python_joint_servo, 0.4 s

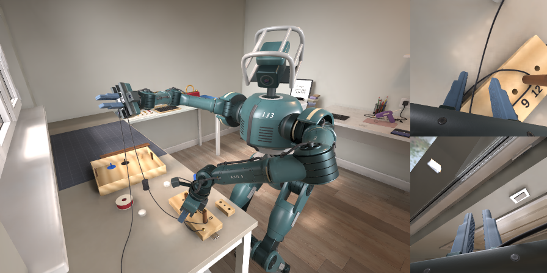R joints 106 43 -92 89 2 -15 -148, 672 -123 469, 84 51 21, -6 46 -88, 14. L joints 100 27 -116 96 90 -41 15, 519 27 52, 27 -39 -88, -82 -58 1, 34. Torso joints 289. Base. Camera 789 539 604, -55 -74 -39, -80 60 -3
right.servo_j([1.853, 0.756, -1.597, 1.547, 0.040, -0.259, -2.584])
right.gripper.move(0.014)
left.servo_j([1.742, 0.475, -2.016, 1.681, 1.563, -0.716, 0.270])
left.gripper.move(0.034)
torso.move(0.289)
base.move(0.000, 0.000, 0.000)

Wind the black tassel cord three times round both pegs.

right.servo_j([1.859, 0.755, -1.601, 1.545, 0.045, -0.258, -2.584])
left.servo_j([1.837, 0.428, -1.934, 1.609, 1.721, -0.813, 0.192])
left.gripper.move(0.038)
torso.move(0.288)
